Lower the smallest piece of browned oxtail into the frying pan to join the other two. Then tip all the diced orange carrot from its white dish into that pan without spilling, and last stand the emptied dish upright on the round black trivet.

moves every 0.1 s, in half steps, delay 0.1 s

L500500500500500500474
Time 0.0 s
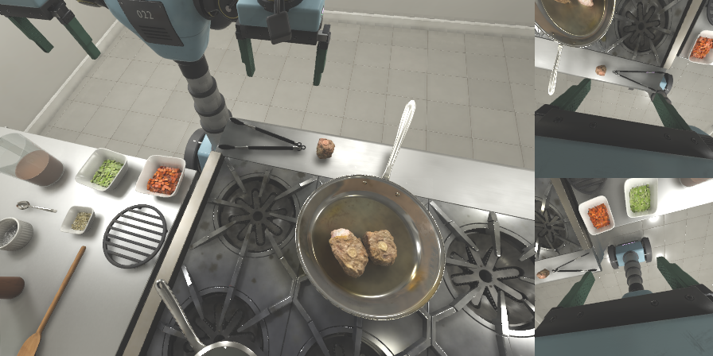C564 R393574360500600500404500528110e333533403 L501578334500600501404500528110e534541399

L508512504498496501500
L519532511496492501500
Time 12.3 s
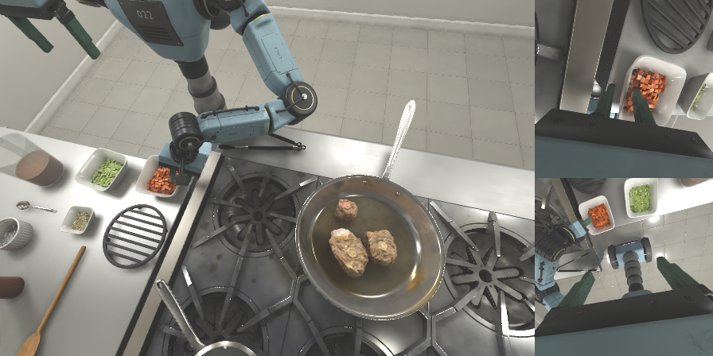C564 R393574360500600500404500528110e333533403 L420659325458590486410461519017e509627364

hold
hold
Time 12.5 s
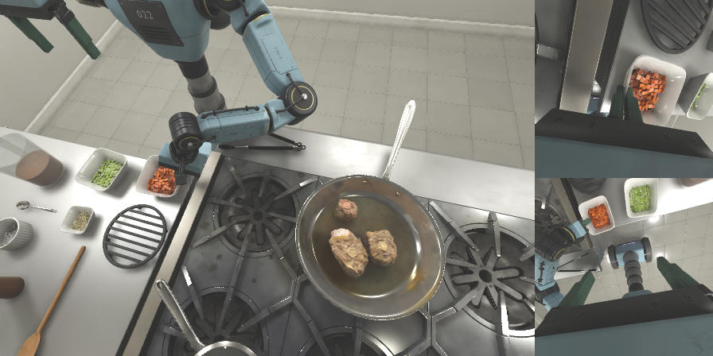C564 R393574361500600500404500528110e333533403 L420659325458590486410461519004e509627364

hold
L502476499
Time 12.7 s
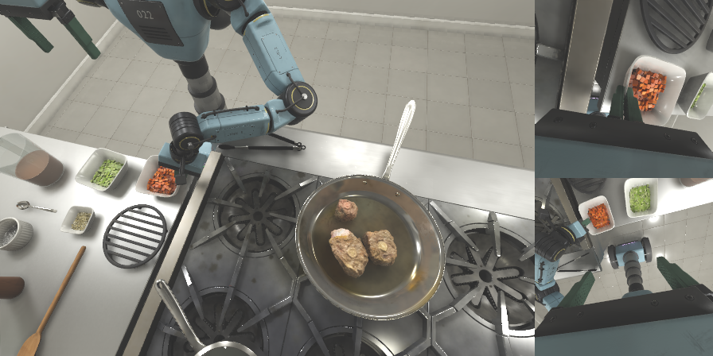C564 R393574361500600500404500528110e333533403 L420659325458589486410461519004e509627364

L503450500
L502424499
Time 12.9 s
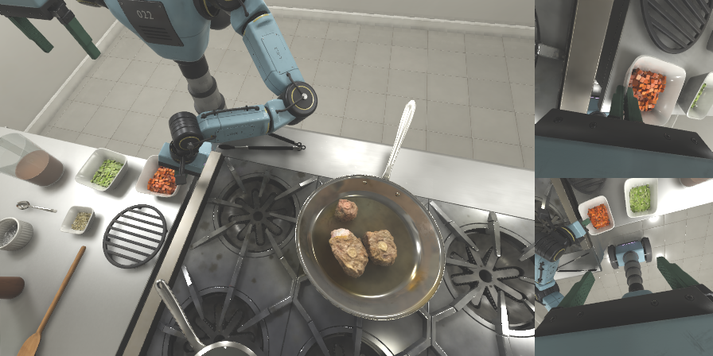C564 R393574360500600500404500528110e333533403 L420656325459590486410462519004e508626362

L510412500500498503500
L533408494500494503500
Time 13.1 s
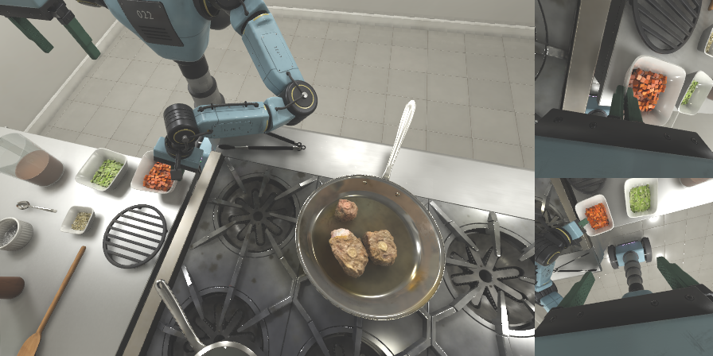C564 R393574360500600500404500528110e333533403 L421648325459590486410462519004e508622360

L557420488501492502500
L584446480500492500500
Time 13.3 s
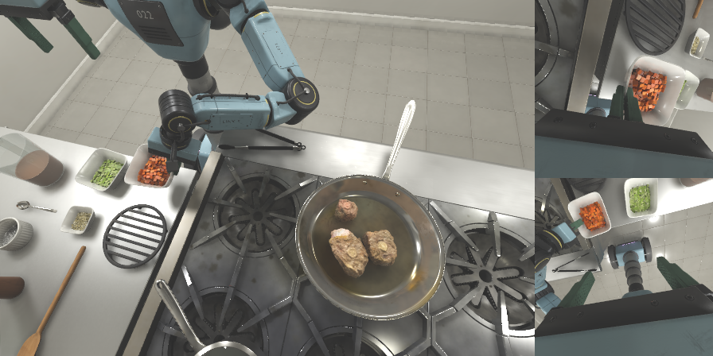C564 R393574360500600500404500528110e333533403 L423641324459590485409461518004e510620360

L598470476498492501500
L604488474500492503500
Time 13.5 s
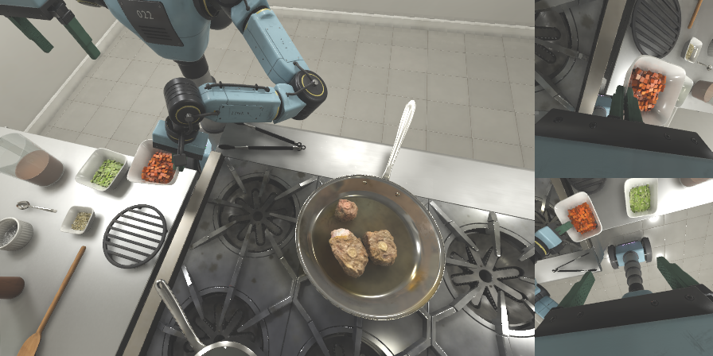C564 R393574360501600500404500528110e333533403 L435634321460590484409462514004e519615364

L606494473501492502500
L607496474500492500500
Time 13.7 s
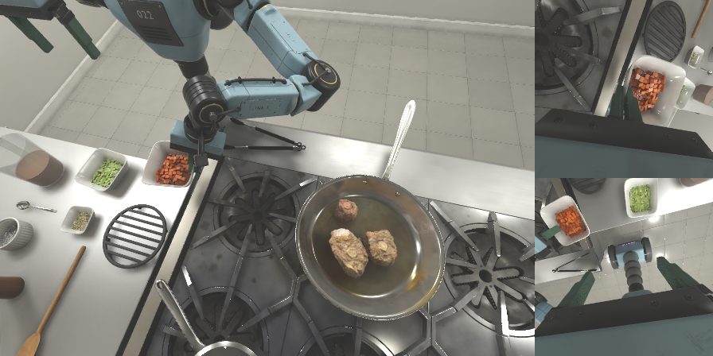C564 R393574360500600500404500528110e333533403 L446633318459590483409461512004e527612369

L607496474498490501500
L607496474500490500500
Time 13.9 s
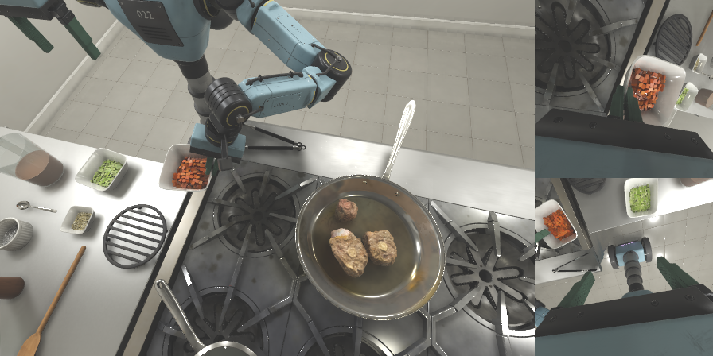C564 R393574360500600500404500528110e333533403 L455633316460590482408461510004e530610372

L606496473500492500500
L604496474498492501500
